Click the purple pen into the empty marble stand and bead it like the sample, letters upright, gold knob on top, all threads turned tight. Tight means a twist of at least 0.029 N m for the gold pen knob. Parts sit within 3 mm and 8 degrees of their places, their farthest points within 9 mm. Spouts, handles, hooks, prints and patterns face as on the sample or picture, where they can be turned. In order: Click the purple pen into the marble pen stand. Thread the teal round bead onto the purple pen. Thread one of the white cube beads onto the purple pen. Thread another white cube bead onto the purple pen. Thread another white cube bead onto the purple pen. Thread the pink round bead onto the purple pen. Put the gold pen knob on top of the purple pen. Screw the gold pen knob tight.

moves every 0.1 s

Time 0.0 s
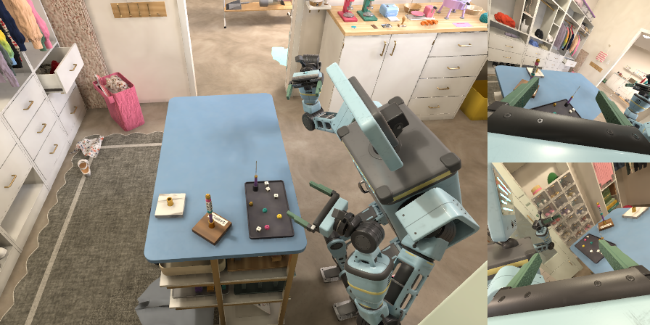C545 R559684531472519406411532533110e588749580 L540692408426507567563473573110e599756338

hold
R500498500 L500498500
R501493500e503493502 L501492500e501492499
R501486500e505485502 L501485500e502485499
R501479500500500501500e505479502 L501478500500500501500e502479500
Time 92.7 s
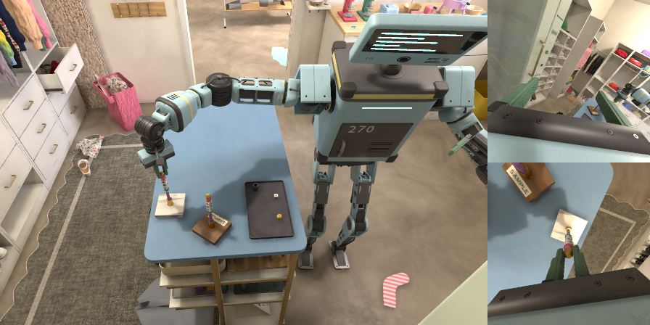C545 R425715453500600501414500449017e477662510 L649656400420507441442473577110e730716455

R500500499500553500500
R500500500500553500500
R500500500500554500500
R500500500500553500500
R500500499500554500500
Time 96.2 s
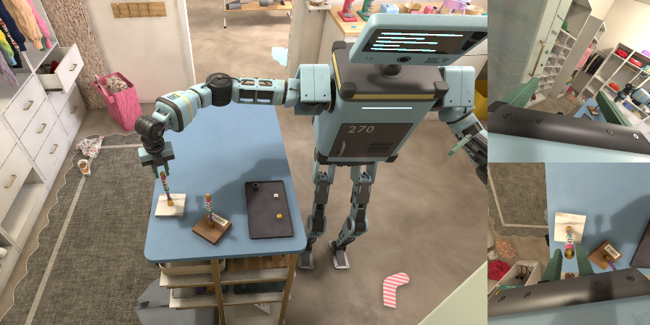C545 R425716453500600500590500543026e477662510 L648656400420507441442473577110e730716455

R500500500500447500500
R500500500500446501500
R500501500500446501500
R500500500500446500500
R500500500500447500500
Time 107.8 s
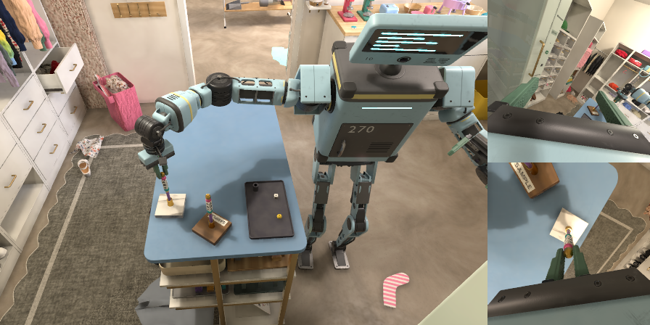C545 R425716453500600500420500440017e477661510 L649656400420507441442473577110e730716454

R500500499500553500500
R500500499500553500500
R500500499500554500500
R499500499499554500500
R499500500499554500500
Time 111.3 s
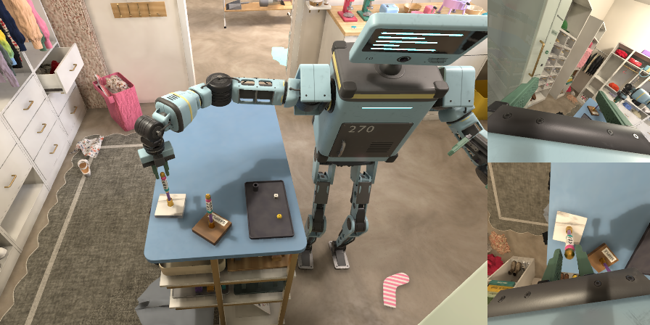C545 R425716453500600500585500552026e477662510 L648656400420507441442473577110e730716455

R500500500500447501500
R501500500500446501500
R500500500500446500500
R500500500500446500500
R500500500500447500500
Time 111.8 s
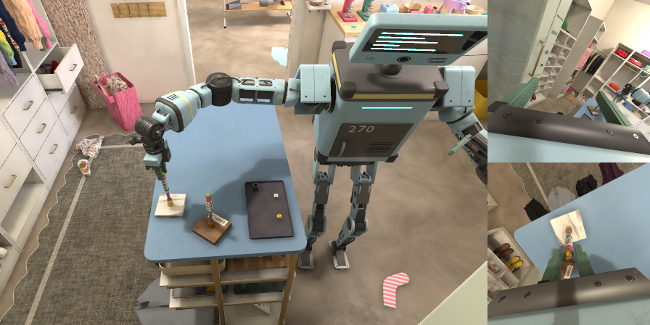C545 R425716453500600500502500600026e477661510 L648656400420507441442473577110e730716455

R500500500500447501500e499503500
R500500500500447501500
R500500499500446500500
R500500500500446500500
R500501500500446500500
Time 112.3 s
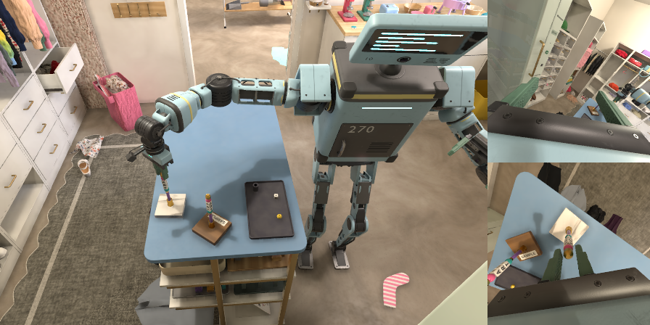C545 R425716453500600500423500564026e477662510 L648656400420507441442473577110e730716454

R500500500500446501500
R500500500500447500500
R500499500500446500500
R500500500500446500500
R500500500500447500500
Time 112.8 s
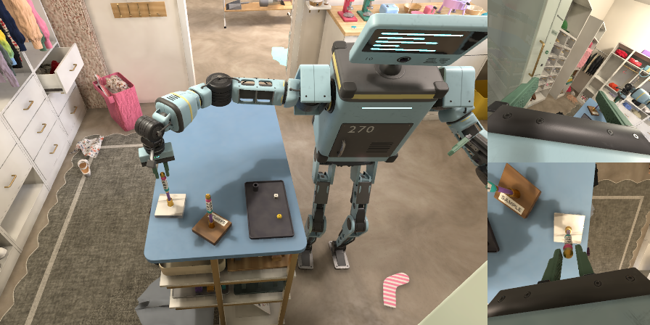C545 R425716453500600500408500461026e477662510 L648656400420507441442473577110e730716454

R500500500500447500500
R500500500500446500500
R500500500500446500500e501503502
R500500500500446500500
R500500499500448500500
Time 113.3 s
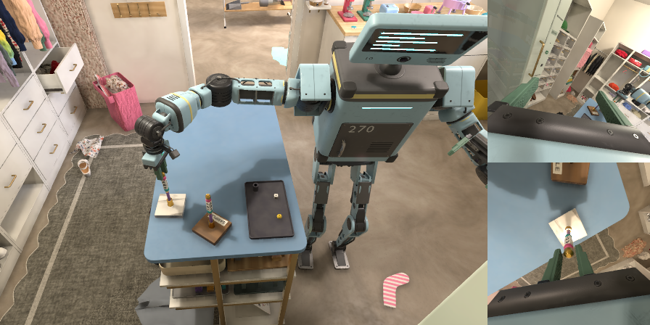C545 R425716453500600500483500402026e477662510 L648656400420507441442473577110e730716455

R500501500500450500500
R500500500500459500500
R500499500500470501500
R500500500500482500500
hold
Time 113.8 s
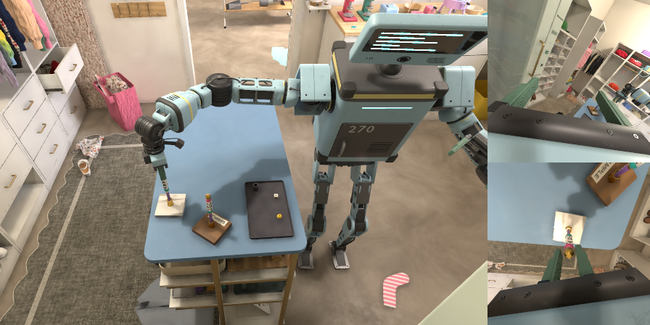C545 R425716453500600500538500408026e477662510 L648656400420507441442473577110e730716455

R500500500500499500500
R500500500500500500485
hold
hold
hold
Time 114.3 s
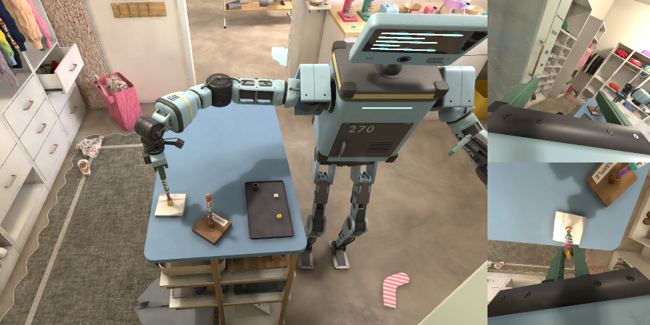C545 R425716453500600500539500408017e477662510 L648656400420507441442473577110e730716455

R500500500500501500500
R500500500500509500500
R500500500500519500500
R500500500500531500500
R500500500500542500500
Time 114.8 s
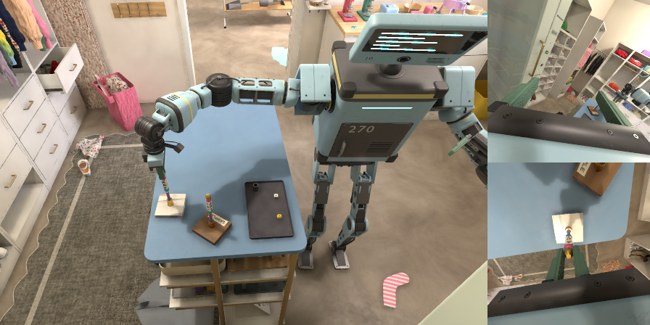C545 R425716453500600500505500400017e477662510 L648656400420507441442473577110e730716455

R500500500500549500500
R500500500500552500500
R500500500500553500500e500503501
R500500500500553500500
R500500500500554500500
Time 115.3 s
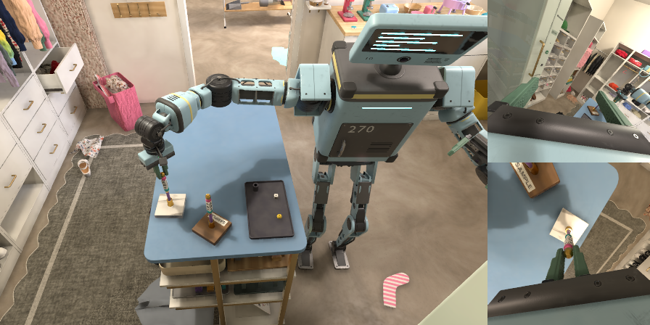C545 R425716453500600500421500439017e477662510 L648656400420507441442473577110e730716455

R500500500500553500500
R499500500500553500500
R499500500500554500500
R500500500500554500500
R500500500500553500500
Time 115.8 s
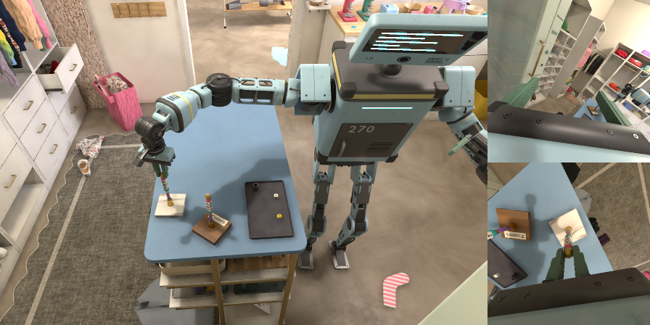C545 R425716453500600500406500533017e477662510 L649656400420507441442473577110e730716455

R499500500500553500500
R499500500500553500500
R500500500500554500500
R500500500500553500500
R499500500499554500500e500502502
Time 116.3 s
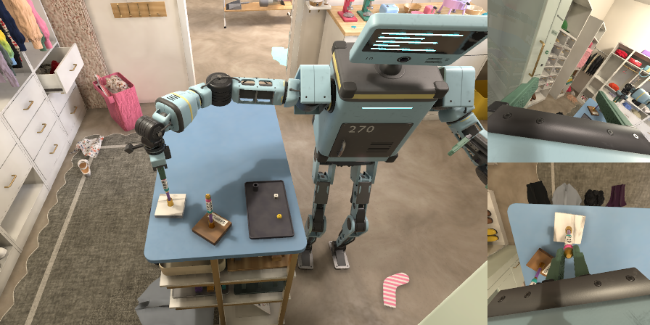C545 R425716453500600500476500597017e477661510 L649656400420507441442473577110e730716455

R499500500499553500500
R500500500500553500500
R500500500500553500500
R499500500500553499500
R499500500500553499500
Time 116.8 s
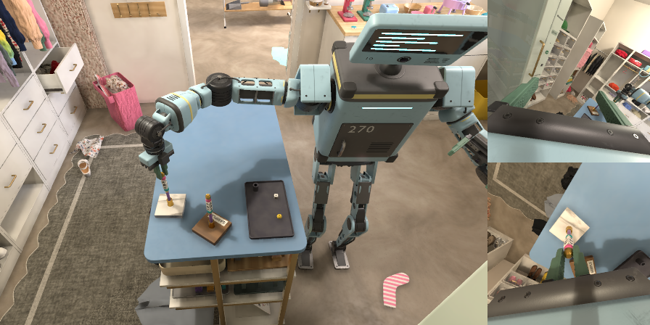C545 R425716452500600500568500573017e477662510 L649656400420507441442473577110e730716455

R500500501500548500500
R500500501500540500500
R500500501500533500500
R499500500500529500500
R499500501500526500500
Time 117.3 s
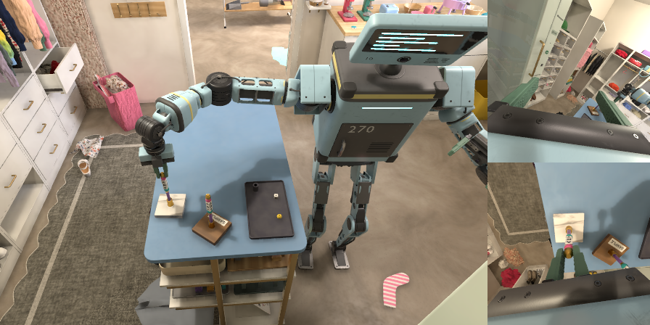C545 R425716452500600500599500515017e477661510 L649656400420507441442473577110e730716455

R499500501500526499500
R500500501500526499500
R500500500500525500500e500503501
R500500500500517500500
hold
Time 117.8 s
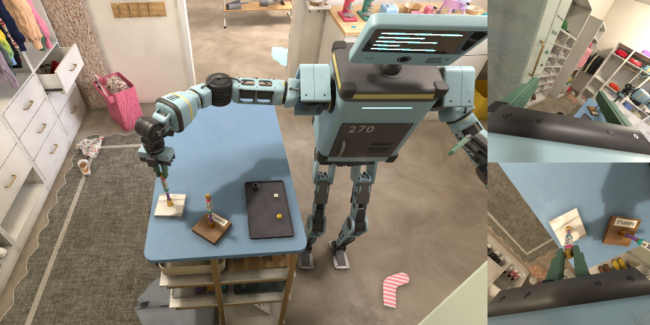C545 R425716452500600500597500476017e477662510 L648656400420507441442473577110e730716455

R500500501
hold
R500500501501500500510
R500500500501500500509
hold
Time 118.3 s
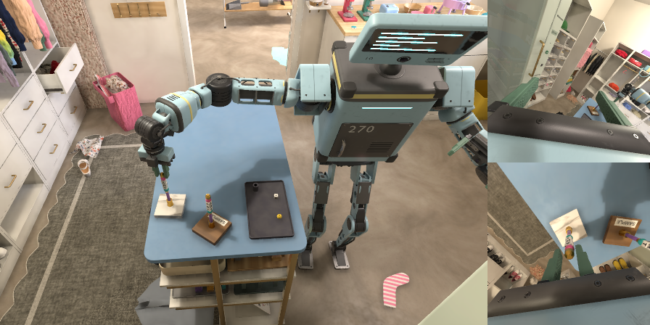C545 R425716453500600500597500476027e477662510 L648656400420507441442473577110e730716455

hold
R500500500
R500500500500494500500
R500500500500486500500
R500500500500477500500
R500500500500470500500
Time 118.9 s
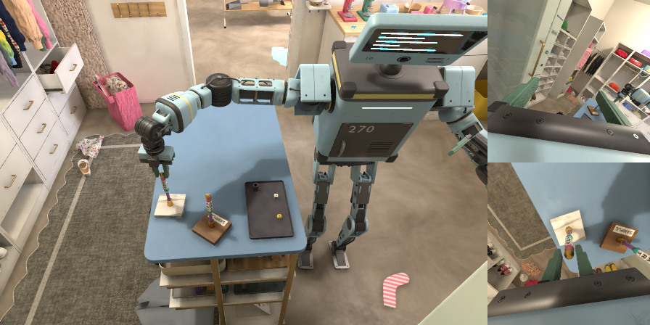C545 R425716453500600500599500490026e477662510 L648656400420507441442473577110e730716455

R500500500500466500500
R500500500499466500500
R500500500499471500500
R500500500500478500500
R500500500500487501500
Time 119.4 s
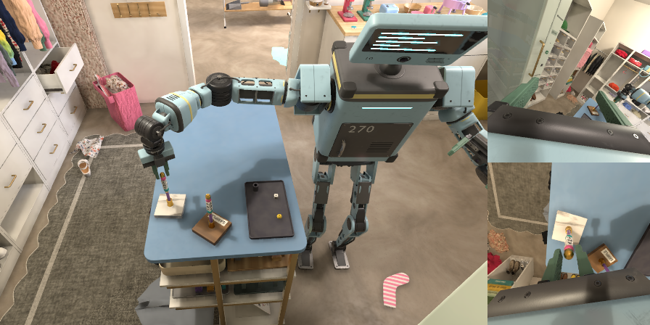C545 R425716453500600500588500548026e477662510 L648656400420507441442473577110e730716455

hold
R500500500500500500500
R500500500500501500485
hold
R500500500500500500500
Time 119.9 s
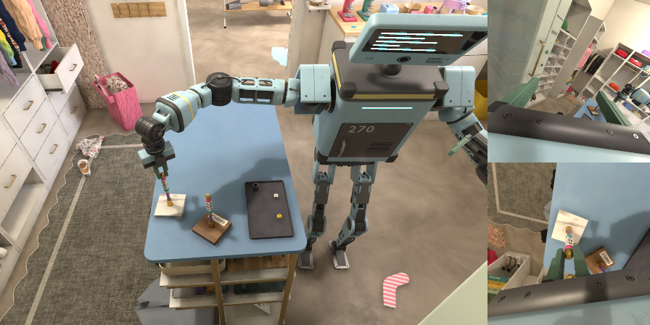C545 R425716453500600500586500551018e477661510 L648656400420507441442473577110e730716455

hold
hold
R500500500500508500500
R500500500500517500500
R500500500500522500500
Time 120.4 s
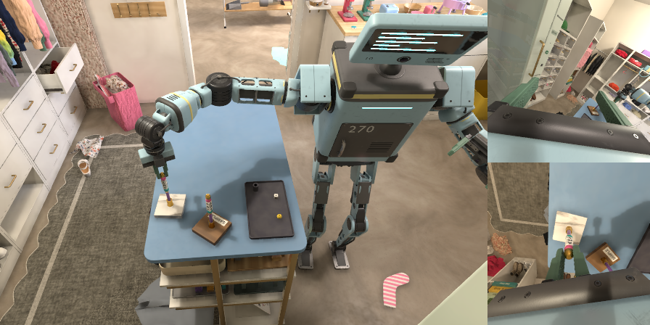C545 R425716453500600500591500541017e477661510 L648656400420507441442473577110e730716455

R500500500500523499500
R500500500500516499500
hold
hold
R500500500500500500528
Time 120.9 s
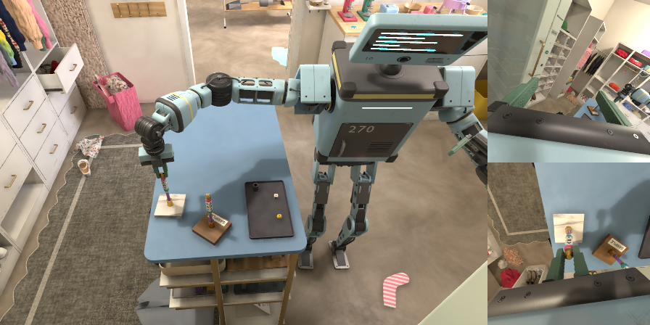C545 R425716453500600500598500519017e477661510 L648656400420507441442473577110e730716455

hold
hold
hold
hold
R500496500
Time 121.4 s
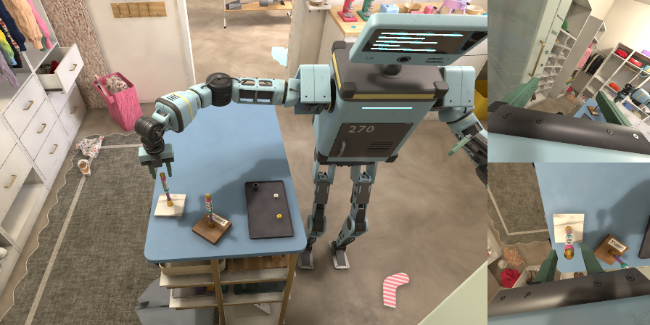C545 R425716453500600500598500519045e477661510 L648656400420507441442473577110e730716455

R500490501
R501481501500500501500
R503473501500499501525
R511472504499496504500e502490518
R521476509498493508500e505482536
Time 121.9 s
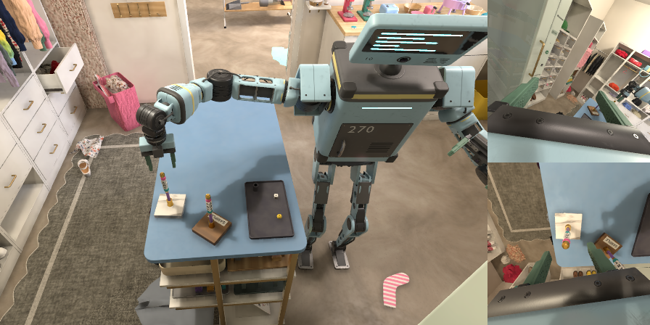C545 R427706453497600499598503522069e477659513 L648656400420507441442473577110e730716455

R529482513497490510500
R533488514497489510500
R532493513498489510500
R528495510498490509500
R520496507498493506500
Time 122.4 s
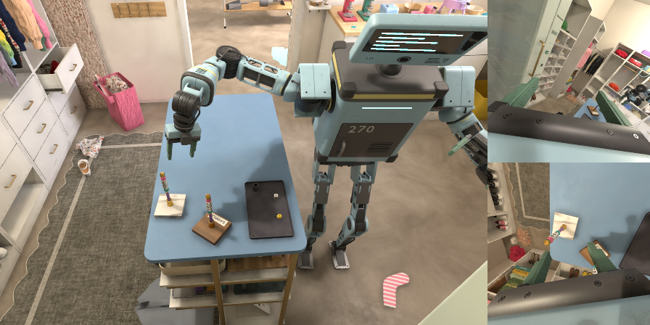C545 R444699460478597492588524540070e484648536 L649656400420507441442473577110e730716455

R513497505499496503500
R506499503
R502500501500499500500
hold
hold
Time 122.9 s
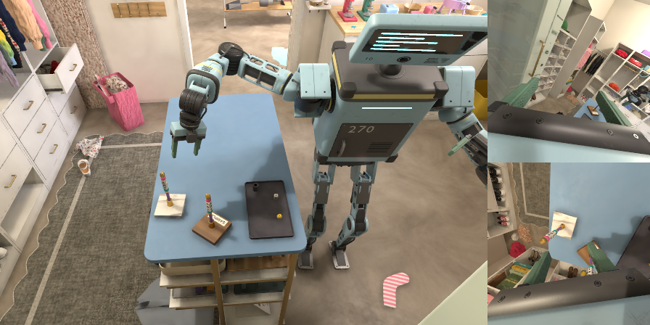C545 R447699461476597490587525543070e486646540 L648656400420507441442473577110e730716455

hold
hold
hold
hold
hold
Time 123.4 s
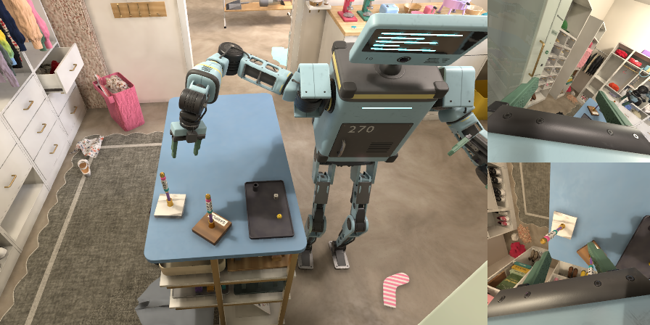C545 R447699461476597490587525543070e486646540 L648656400420507441442473577110e730716455

done
